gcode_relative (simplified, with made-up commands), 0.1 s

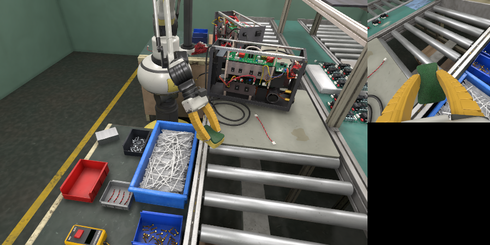R 653 -186 263, 64 11 -76, 17 -98 0, 42. Camera 1092 -633 824, -63 45 -63, 58 81 0

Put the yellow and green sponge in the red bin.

G91 G1 X-11.0 Y-21.0 Z-3.2 A-0.4 B0.3 C-2.5 S39.9
